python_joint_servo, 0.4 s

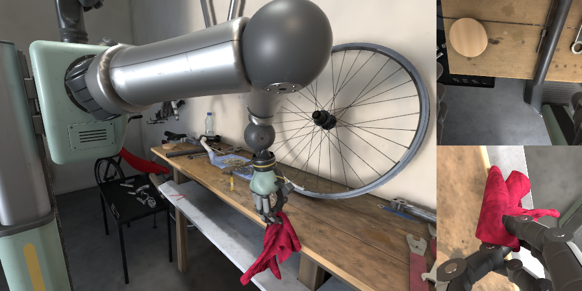R joints 120 71 -133 128 -73 -14 -28, 422 -392 50, 17 -14 -98, -97 13 -19, 0, tips 0 -4 142, 23 -4 143, 0 13 150, -23 -16 138. L joints 141 53 -144 92 -79 27 -152, 521 450 213, 0 0 -100, 0 -100 0, 126, tips 0 76 145, 23 -74 147, 0 -74 147, -23 -74 147. Torso joints 727. Camera -23 -734 404, 57 77 -27, 80 -59 1
right.servo_j([2.091, 1.239, -2.325, 2.231, -1.278, -0.251, -0.496])
right.gripper.move(0.000)
right.move_thumb(0.000, -0.004, 0.142)
right.move_index(0.023, -0.004, 0.143)
right.move_middle(0.000, 0.013, 0.150)
right.move_ring(-0.023, -0.016, 0.138)
left.servo_j([2.456, 0.918, -2.516, 1.609, -1.374, 0.478, -2.649])
left.gripper.move(0.126)
left.move_thumb(0.000, 0.076, 0.145)
left.move_index(0.023, -0.074, 0.147)
left.move_middle(0.000, -0.074, 0.147)
left.move_ring(-0.023, -0.074, 0.147)
torso.move(0.727)

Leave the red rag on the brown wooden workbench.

right.servo_j([1.883, 1.139, -2.188, 2.062, -1.191, -0.289, -0.548])
right.move_thumb(0.000, 0.020, 0.126)
right.move_index(0.023, -0.012, 0.138)
right.move_middle(0.000, -0.015, 0.137)
left.servo_j([2.453, 0.918, -2.516, 1.609, -1.371, 0.477, -2.647])
torso.move(0.729)
